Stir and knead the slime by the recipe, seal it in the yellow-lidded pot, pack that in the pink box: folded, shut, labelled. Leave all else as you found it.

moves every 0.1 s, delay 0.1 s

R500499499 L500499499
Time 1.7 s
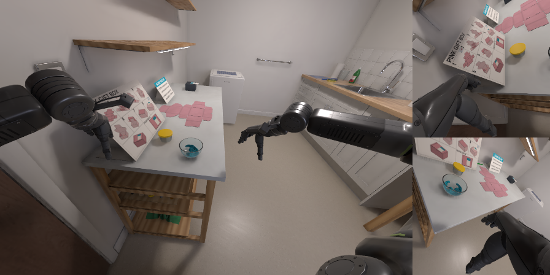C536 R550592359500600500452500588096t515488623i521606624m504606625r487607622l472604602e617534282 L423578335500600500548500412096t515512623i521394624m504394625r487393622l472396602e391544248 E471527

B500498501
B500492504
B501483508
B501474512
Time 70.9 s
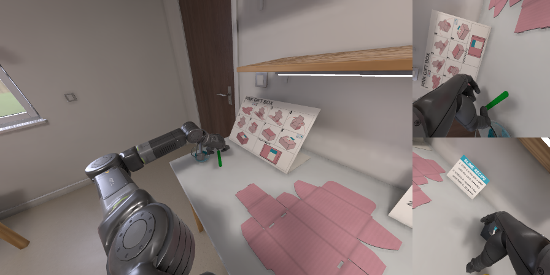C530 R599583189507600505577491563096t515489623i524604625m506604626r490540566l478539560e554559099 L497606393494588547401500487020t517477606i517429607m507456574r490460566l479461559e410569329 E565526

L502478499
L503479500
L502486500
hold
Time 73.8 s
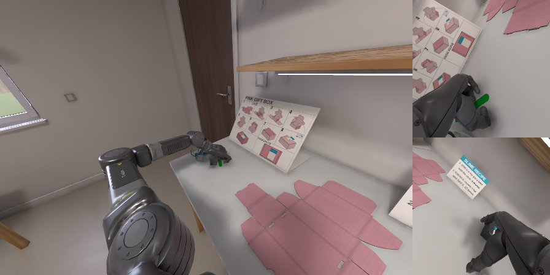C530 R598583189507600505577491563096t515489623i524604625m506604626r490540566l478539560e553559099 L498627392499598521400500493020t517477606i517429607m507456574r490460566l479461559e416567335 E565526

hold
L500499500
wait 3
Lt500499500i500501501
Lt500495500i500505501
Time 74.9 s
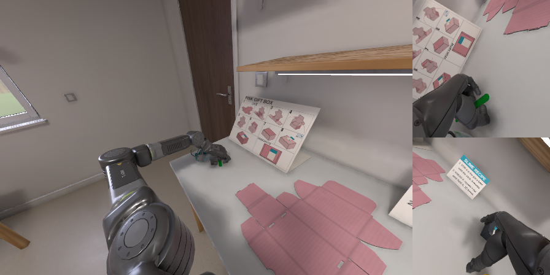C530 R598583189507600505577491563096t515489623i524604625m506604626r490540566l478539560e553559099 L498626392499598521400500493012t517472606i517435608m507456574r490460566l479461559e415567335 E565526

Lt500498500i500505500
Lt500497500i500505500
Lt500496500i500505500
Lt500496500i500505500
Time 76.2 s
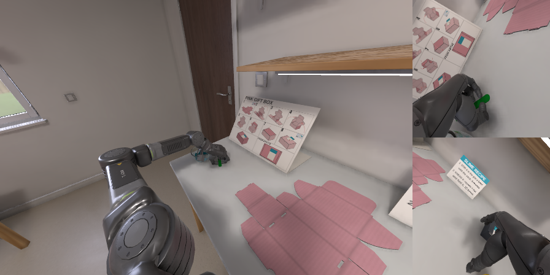C530 R598583189507600505577491563096t515489623i524604625m506604626r490540566l478539560e553559099 L498626392499598521400500493005t518468607i519441608m507456569r490460561l479460555e416567335 E565526

hold
Lm500500497r500499498l500499498
hold
hold
L501500500t500495497i500506498m500499499r499498499l500499500
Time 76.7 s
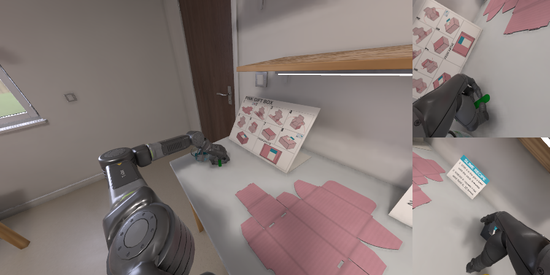C530 R598583189507600505577491563096t515489623i524604625m506604626r490540566l478539560e554559099 L498626392499598521400500493005t518468607i519441608m507456565r491459558l479459552e416567335 E565526

L501499500t501492496i501509497l500499499
L501496500t501492495i501509496m500499499
L500493500r500499499
L500490500t500494497i501506497m500500499
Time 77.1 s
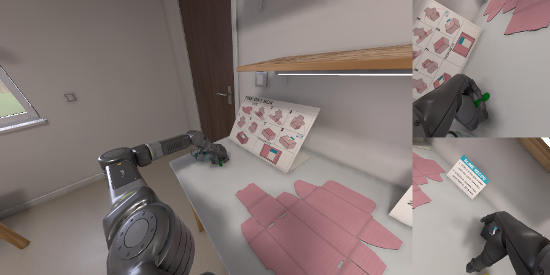C530 R598583189507600505577491563096t515489623i524604625m506604626r490540566l478539560e553559098 L498625392499598521400500493000t518462603i520449605m507455564r490457557l478458552e415567334 E565526

L501489500t500497500l500500499
L501490499t499500503i499500503m499501511r500503509l501502508
L501493500t500499503
Lt500498502i500500502r500502508
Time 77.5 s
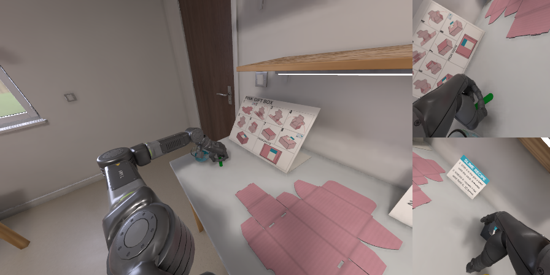C530 R598583189507600505577491563096t515489623i524604625m506604626r490540566l478539560e553559099 L498621392499598521400500493000t518461606i519448607m506457571r490460563l479461557e415567334 E565526

L501499500t500496500
Lt500499499i500502499
L501500501t500497498i500505498m500500498r500500498l500500498
L502502502t500498498i500503498m500500497r500500497
L502503503t500498499m500500497r500500497l500500497
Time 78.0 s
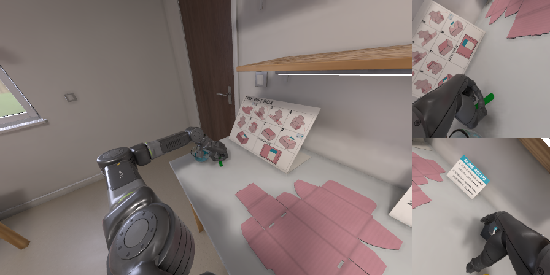C530 R598583189507600505577491563096t515489623i524604625m506604626r490540566l478539560e553559099 L498621392499598521400500493000t518460606i519448608m506456574r490460566l479461559e415567334 E565526

L502503503m500500497r500500497l500500498
L502503503m500500497r500499498l500499498
L503503503
L502504502r500499499
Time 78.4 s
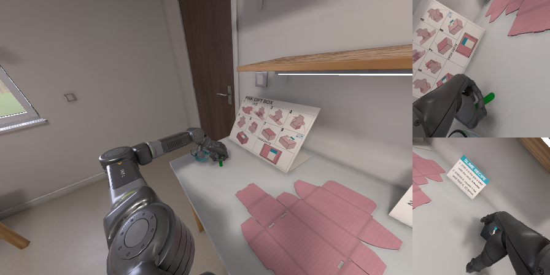C530 R598583189507600505577491563096t515489623i524604625m506604626r490540566l478539560e553559098 L498623393499598521400500493000t517460606i519449607m506456569r490460561l478460556e417566336 E565526

L501504501
L500505500
L501505500t500499499
L501505500
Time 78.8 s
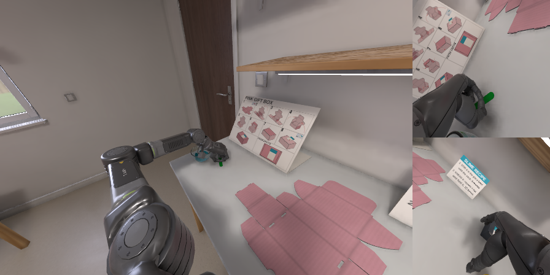C530 R598583189507600505577491563096t515489623i524604625m506604626r490540566l478539560e553559098 L499625394499598521400500493000t517460606i519449607m506456569r490459561l478460555e417566336 E565526

L500505500
L501499500
L500498499i500501500
hold
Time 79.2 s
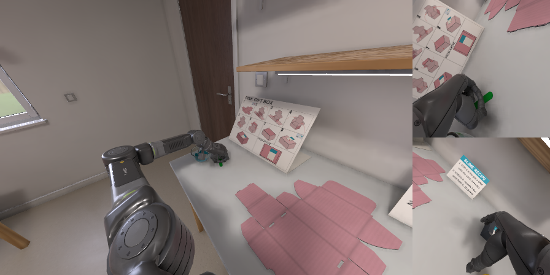C530 R598583189507600505577491563096t515489623i524604625m506604626r490540566l478539560e553559099 L499626394499598521400500493000t517461606i519449607m506456569r490459561l478460555e417566336 E565526

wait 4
L500500500
L500501500
hold
L501501500
L502501497
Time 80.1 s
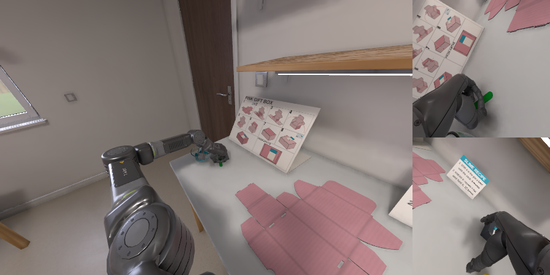C530 R598583189507600505577491563096t515489623i524604625m506604626r490540566l478539560e553559099 L499626394499598521400500493000t517461606i519449607m506456569r490459561l478460555e417566336 E565526

L503501494
L504501490
L505502487
L506502484
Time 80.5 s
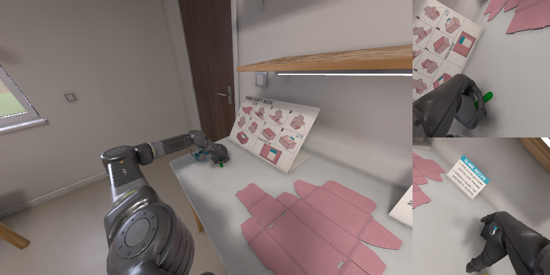C530 R598583189507600505577491563096t515489623i524604625m506604626r490540566l478539560e553559099 L500626391499598521400500493000t517461606i519449607m506456568r490459561l478460555e416566336 E565526

L506503483t501498499
L506503483t501495497i501504498m500500499r500500499l500500499
L506504483t501492496i501506497m500500497r500499498l500500498
L507504483i501507497r500499497l500499498
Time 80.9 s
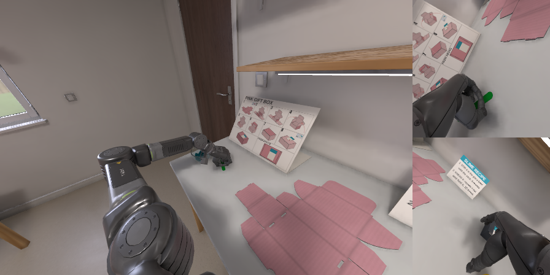C530 R598583189507600505577491563096t515489623i524604625m506604626r490540566l478539560e554559099 L502626385499598521400500493000t518460605i520450606m506456568r490459560l478459555e415565334 E565526

L506504483m500500497l501499498
L505504486m500499497r500499497l501499498
L503504489l500499498
L502504493
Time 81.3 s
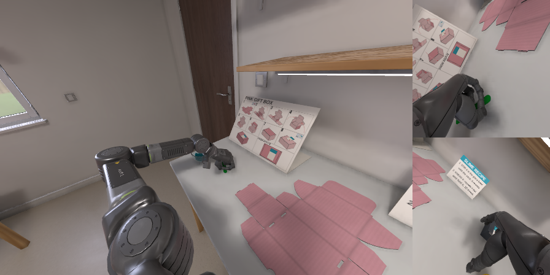C530 R598583189507600505577491563096t515489623i524604625m506604626r490540566l478539560e553559099 L505626379499598521400501493000t517460605i522451606m506456564r490458557l479458552e414565334 E565526

Li499505498l500500499
hold
hold
Lm500500499
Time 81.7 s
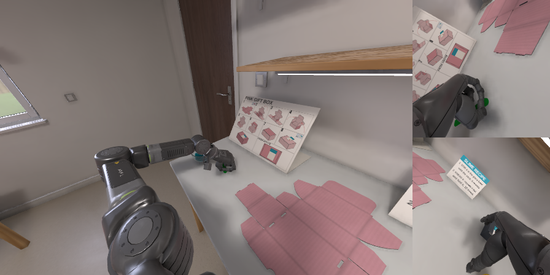C530 R598583189507600505577491563096t515489623i524604625m506604626r490540566l478539560e553559099 L505626378499598521400500493000t517460605i522451606m506455563r490457556l478458551e414565334 E565526

L501500500500500500500
L500497500t501497499i498501499m500500501r499500501l500501501
L500493500500500501500t500507501i497491501m500501506r500501504l501501504
L500488501t500514502i496483501m500501511r500502508l500501505
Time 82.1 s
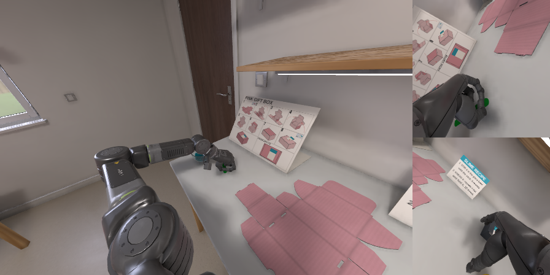C530 R598583189507600505577491563096t515489623i524604625m506604626r490540566l478539560e553559099 L505626378499598521400500493000t517460605i521450607m506455563r490458557l478459551e414564333 E565526

L501486503498500501500t499516502i497481501r500501505l501502507
L500484511494499500500t500511501i497486500m500500506
L500483519490498499500t500506500i498493500r500500502
L499481523487497499500t500502499
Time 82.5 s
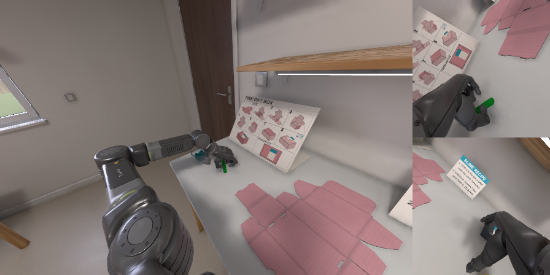C530 R598583189507600505577491563096t515489623i524604625m506604626r490540566l478539560e553559099 L504620381498599515400499492017t517475607i517430607m506456574r490459563l479461559e416564335 E565526

L499482523487497499500r500500502l500500501
L499487516491498499500r500500502
L500494507
Lr500501501
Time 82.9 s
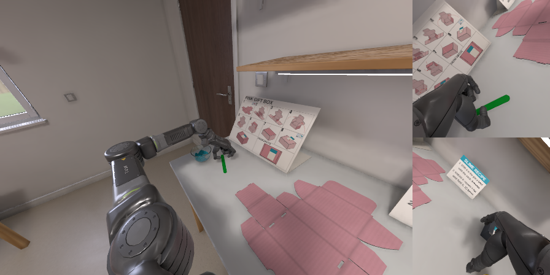C530 R598583189507600505577491563096t515489623i524604625m506604626r490540566l478539560e553559098 L504614388500600500401500489019t517477606i517429607m506456574r490459565l479461560e421564339 E565526

hold
hold
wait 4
L500500499
L499502500500501500500
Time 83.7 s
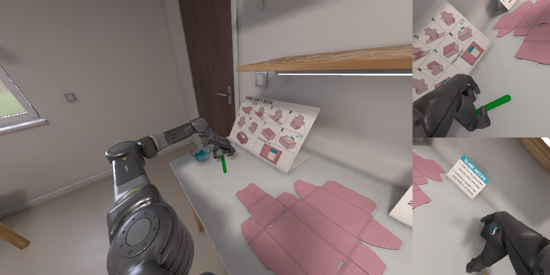C530 R598583189507600505577491563096t515489623i524604625m506604626r490540566l478539560e553559098 L504614388499600500401499489019t517477606i517429607m506456574r490460566l479461560e421564339 E565526

L499504501500503500500
L499505501500503500500
L499505501500503500500
L499505501500503500500
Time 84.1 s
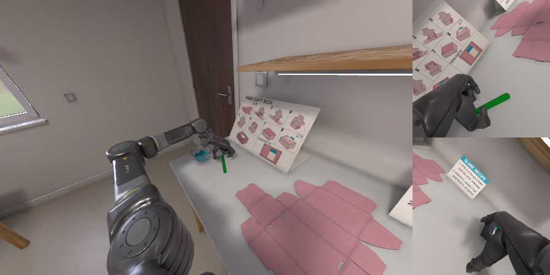C530 R598583189507600505577491563096t515489623i524604625m506604626r490540566l478539560e553559098 L503616388500600500400500492019t517477606i517429607m506456574r490460566l479461560e421564339 E565526

L499505501500503500500
L499505501500503500500
L499505501500503500500
L500504500500503500500
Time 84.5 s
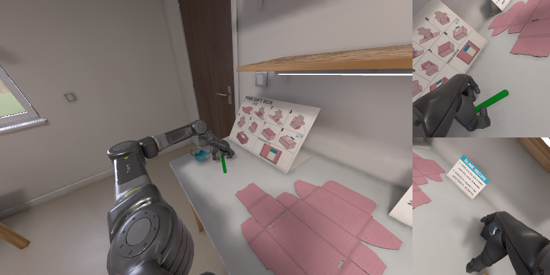C530 R598583189507600505577491563096t515489623i524604625m506604626r490540566l478539560e553559098 L502619389500600500400500497019t517477606i517429607m506456574r490460566l479461560e422564340 E565526

L500505500
L500505500
L501505499
L501505499
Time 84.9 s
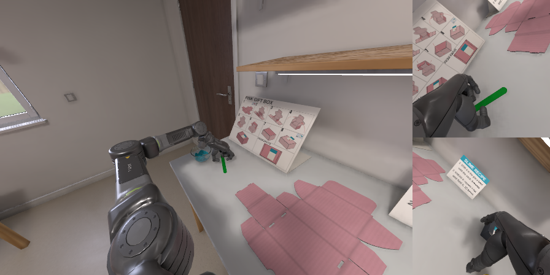C530 R598583189507600505577491563096t515489623i524604625m506604626r490540566l478539560e553559098 L502621389500600500400500499019t517477606i517429607m506456574r490460566l479461560e422564340 E565526

L501505499
L500505500
L500505500
L500505500
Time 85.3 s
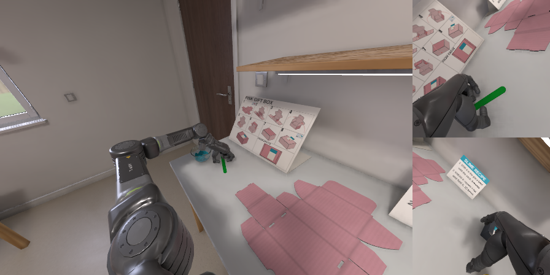C530 R598583189507600505577491563096t515489623i524604625m506604626r490540566l478539560e553559098 L502623389500600500400500499019t517477606i517429607m506456574r490460566l479461560e422564340 E565526

L501505499
L501505499
L501505499
L500505500
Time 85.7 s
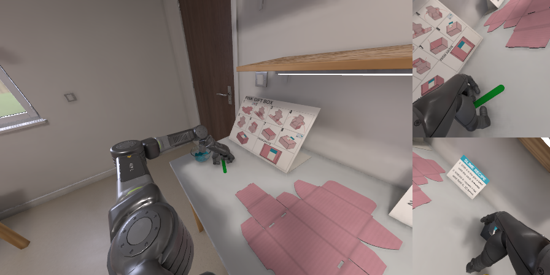C530 R598583189507600505577491563096t515489623i524604625m506604626r490540566l478539560e553559098 L502626389500600500400500499019t517477606i517429607m506456574r490460566l479461560e423564340 E565526

L500505500
L500499500
hold
Li500500501
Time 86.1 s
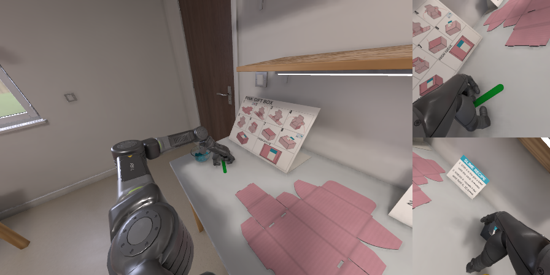C530 R598583189507600505577491563096t515489623i524604625m506604626r490540566l478539560e553559099 L502627389500600500400500499019t517477606i517429607m506456574r490460566l479461560e423564341 E565526

hold
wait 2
Lt500499500i500502500
Lt501495500i501505500
hold
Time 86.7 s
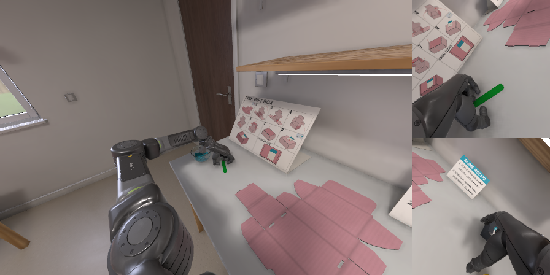C530 R598583189507600505577491563096t515489623i524604625m506604626r490540566l478539560e553559098 L502627389500600500400500499017t517476606i517431608m506456574r490460566l479461560e423564340 E565526

Li501505500
Li500505500
Lt500499500i500505500
Lt500498500i500505500
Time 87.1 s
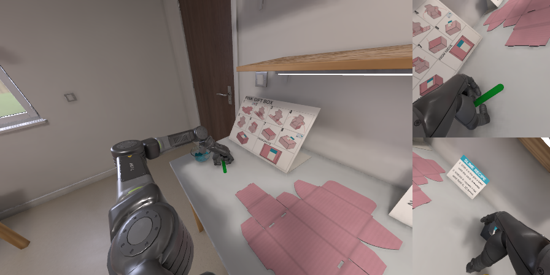C530 R598583189507600505577491563096t515489623i524604625m506604626r490540566l478539560e553559098 L502627389500600500400500499010t518472606i518437608m506456574r490460566l479461560e423564340 E565526

Lt500497500i501505500
Lt500496500i501505500
Lt500496500i501505500
Lt500500499i500501500
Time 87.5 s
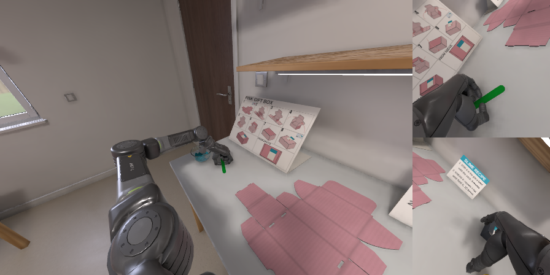C530 R598583189507600505577491563096t515489623i524604625m506604626r490540566l478539560e553559098 L502627389500600500400500499005t518469607i519441608m506456574r490460566l479461560e423564340 E565526

Lt500498498i500503498m500500498r500500498l500500498
Lt500497497m500500497r500500497
Lt500495499i500504498m500500497l501500497
L501501500t500496498i501505498m500500497r500500497l501499497
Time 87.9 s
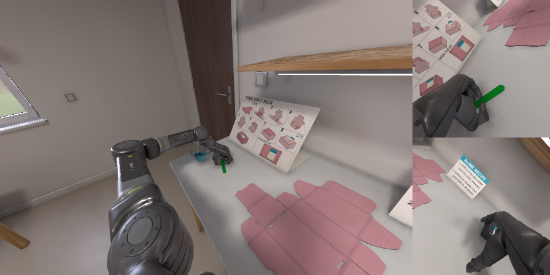C530 R598583189507600505577491563096t515489623i524604625m506604626r490540566l478539560e553559099 L502627389500600500400500499005t518469607i518441608m506456571r490460564l479461558e423564340 E565526

Lm500500497r500500497
Lm500500497l500500498
L500500499m500500497r500500497l500500498
hold
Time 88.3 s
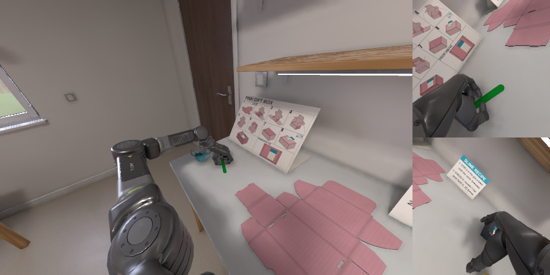C530 R598583189507600505577491563096t515489623i524604625m506604626r490540566l478539560e553559099 L502627389500600500400500499005t518468607i518440608m506456568r490460560l479460555e423564341 E565526

L501501500m500500497r500499498l500499498
L501501500
hold
Lm500499499r499499499l500499499
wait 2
L501499500t500495498i501507497r500499500
Lt500490495i502511494m500500501
L500496500t501485492i503516490
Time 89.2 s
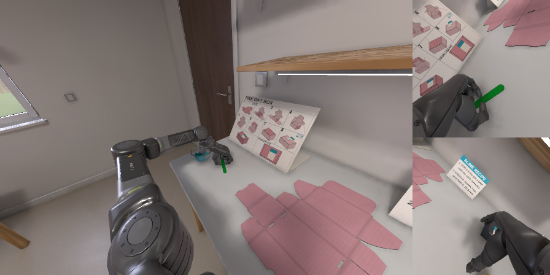C530 R598583189507600505577491563096t515489623i524604625m506604626r490540566l478539560e553559099 L502626389500600500400500499005t518468607i518441608m506455564r490458558l478459552e423564341 E565526

L500492499t501485491m500500499r500499499
L500489499t501484491i503517490l500500499
L501489499r500499498
L501489500m500500499
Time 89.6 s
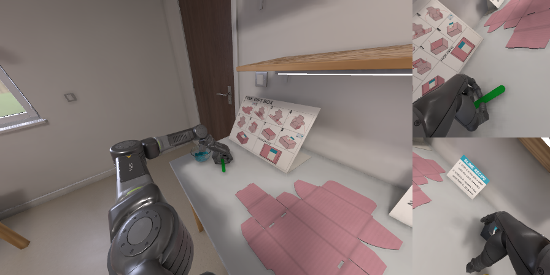C530 R598583189507600505577491563096t515489623i524604625m506604626r490540566l478539560e553559098 L502624389500600500400500499005t518468607i519441608m506455564r490457557l478459552e422564340 E565526

L501488500
L500480498
L500472495
L499469492
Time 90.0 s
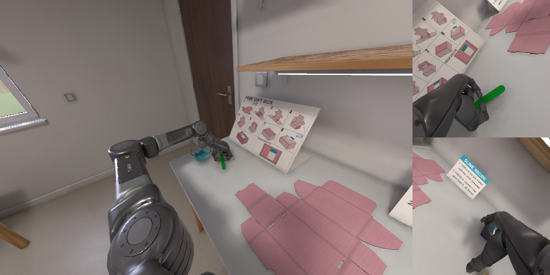C530 R598583189507600505577491563096t515489623i524604625m506604626r490540566l478539560e553559098 L502617388500600500400500499005t518469608i519441609m506455563r490457556l478459551e421563339 E565526

L498471490497500500500
L498478490489500500500
L499485492482499499500
L499489492478498499500
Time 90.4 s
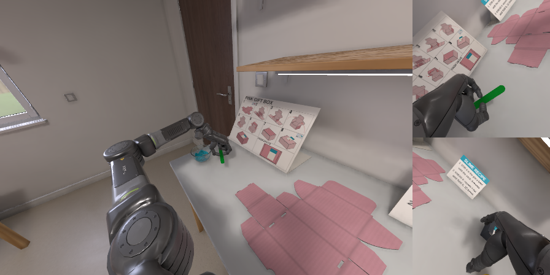C530 R598583189507600505577491563096t515489623i524604625m506604626r490540566l478539560e554559099 L501607384500600490400500498005t518469608i519441609m506455563r490457556l478459551e422563340 E565526

L497491491477498500500
L497491490477499500500
L497492489477499499500
L497492489477498499500
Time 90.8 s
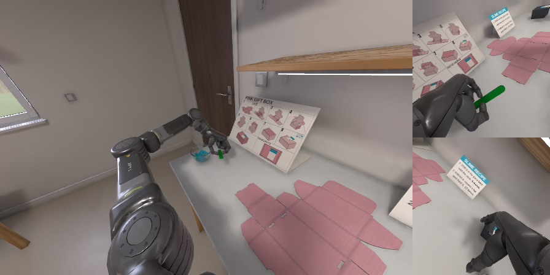C530 R598583189507600505577491563096t515489623i524604625m506604626r490540566l478539560e553559098 L500603379502591459400500496005t518469608i519441609m506455563r490457556l478459551e426562343 E565526

L496492489477498500500
L496492488477498500500
L497493489478498499500
L499495493486499499500
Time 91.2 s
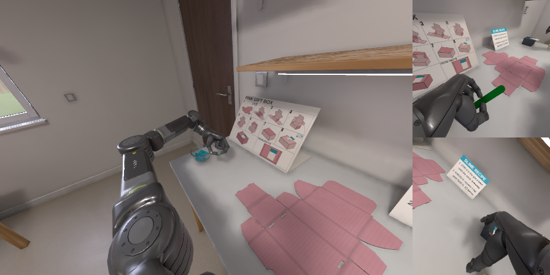C530 R598583189507600505577491563096t515489623i524604625m506604626r490540566l478539560e553559098 L498599374504575434400500493005t518469608i519441609m506455563r490457556l478459551e428562344 E565526

L500498497495500500500
hold
Lt501483489
E498500
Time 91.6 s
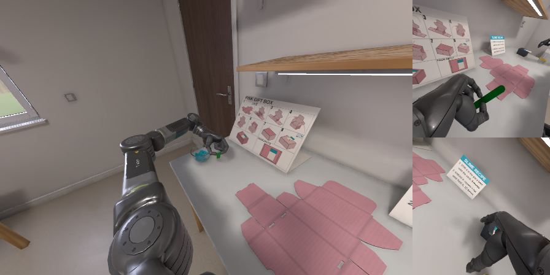C530 R598583189507600505577491563096t515489623i524604625m506604626r490540566l478539560e553559098 L498598372505567426400499493005t518469608i519441609m506455563r490457556l478459551e430562345 E565526

E482504
E453511
E418520
E388527
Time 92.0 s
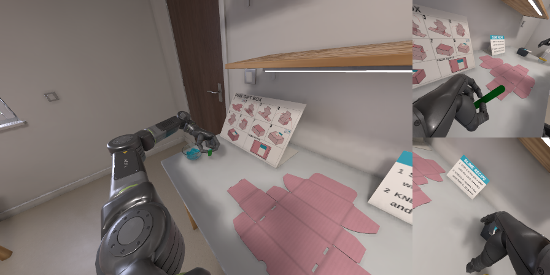C532 R602582200507600506570491571096t515489623i524604625m506604626r490540566l478539560e566558105 L483597372513567427402499482005t518469608i519441609m506455563r490457556l478459551e418561337 E559527

E372531
E373531
E392527
E425519
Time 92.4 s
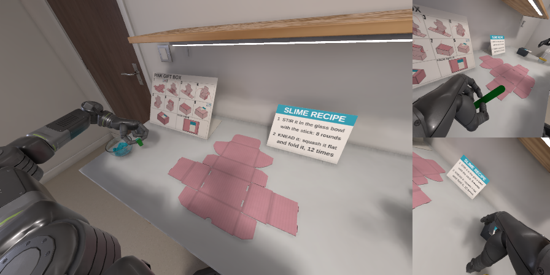C543 R599577261502600508521491597096t515489623i524604625m506604626r490540566l478539560e620553162 L406593342550567445427499432005t518469608i519441609m506455563r490457556l478459551e370557278 E526535

hold
hold
hold
hold
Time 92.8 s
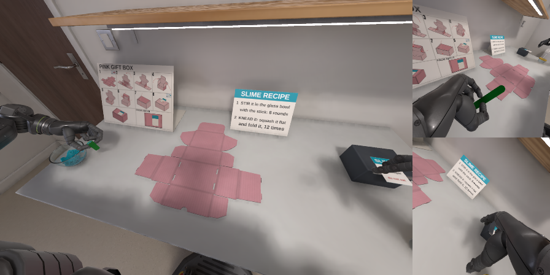C546 R593576275501600509507491599096t515489623i524604625m506604626r490540566l478539560e628552180 L391591328557567453437499422005t518469608i519441609m506455563r490457556l478459551e364556260 E518537

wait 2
R499499502501499501500t500502501 L504498500501500500500
R490498511504492504500t500510501i500494500m500495499 L521496500504502499500
R479497521508484507500t500516501i500488501m500489500 L540493499507504498500
R474497527510480509500t500513500i500488500m500488500 L551491499509506498500e497503492
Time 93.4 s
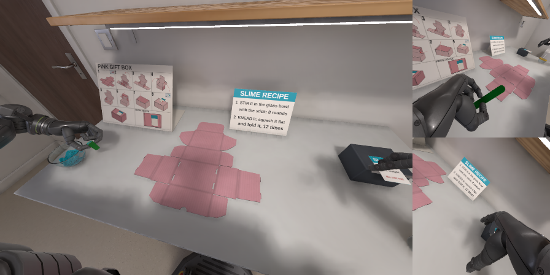C546 R590576278497599512500488599091t515495625i524600626m506602625r490540566l478539560e629553183 L396591328557568454435503424005t518469608i519441609m506455563r490457556l478459551e364556258 E518537

R474497528511479510500t500510500i500489500m500488500 L552491499510506498500e498504495
R474497528511479510500t500511500i500489500m500488500 L552491499510505498500
R473496528511480510500t500515500i500489500m500488500 L551491499510505497500
R472496528511480510500t500513500i500489500m500488500 L551491499510505497500
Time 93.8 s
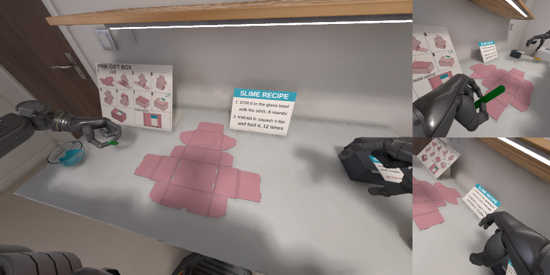C546 R577574290479595523474472592060t515510625i524585626m506586625r490540566l478539560e630555191 L417587328555573459430514431005t518469608i519441609m506455563r490457556l478459551e363556257 E518537

R473497528511480510500t500510500i500488500m500488500 L551492499510505497500
R474497528511480510500t501501500i500498500m500498500 L551493497510506497500
R474497529510480510500t501512497i499493498m500493498r500500498l501500498 L552493496511506497500
R473496529510480509500t500502500i500496500m500496500r501500500l501500500 L551494494512506497500
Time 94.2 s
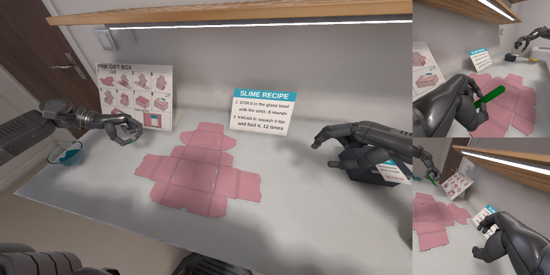C546 R565573302458587527454454576040t515521624i524575626m506576625r490540566l478539560e631562206 L438585327555576465425527440005t518469608i519441609m506455563r490457556l478459551e364556261 E518537

R472497529511479509500t500507499i500494499m500494499r500500499l500500499e492525547 L551495493513507497500
R472497528511479509500t501517495i499489498m500490497r500501498l500501498 L550495493513507497500
R472497528511480510500t500501500i500499500m500499500r500500501l500500501 L551495493513507497500
R473497529511480510500t500493501i500503501l500500501 L551496492513507497500
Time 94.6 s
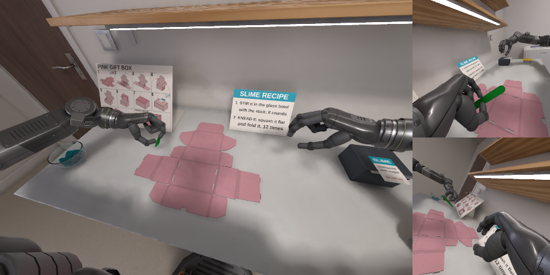C546 R553572314439576524442437552016t516534622i523565624m506566623r490541564l479539558e626574227 L459583325555579474420539454005t518469608i519441609m506455563r490457556l478459551e367555269 E518537

R473496529511480509500t499487503r500500502 L550495492512507497500
R472496529511480509500m500502501 L550495492512507497500
R472497529511480509500e460514555 L550495492513507496500e518494531
R472497529511480509500 L550495492513507496500
